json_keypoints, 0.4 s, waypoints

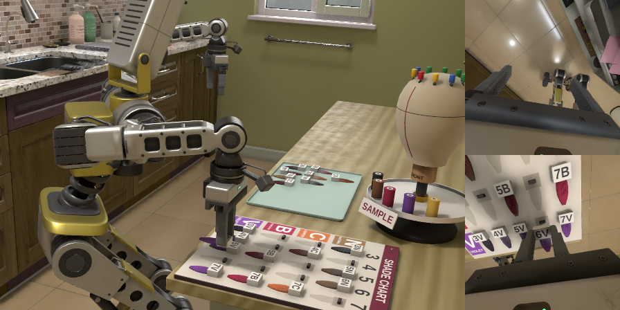R 130 -544 68, 0 0 -100, -65 -76 0, 29. L 405 343 180, 0 0 -100, 0 -100 0, 110. Base. Camera -238 -1503 568, 35 89 -31, 94 -35 5
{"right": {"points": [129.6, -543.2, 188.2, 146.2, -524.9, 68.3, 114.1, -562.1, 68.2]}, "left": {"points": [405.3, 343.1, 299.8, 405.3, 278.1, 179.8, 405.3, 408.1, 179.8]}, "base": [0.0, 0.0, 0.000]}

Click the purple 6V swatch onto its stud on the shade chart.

{"right": {"points": [132.9, -545.0, 154.0, 138.9, -537.6, 34.0, 125.7, -552.9, 34.1]}, "left": {"points": [405.3, 343.0, 299.9, 405.3, 278.1, 179.8, 405.3, 408.1, 179.9]}}
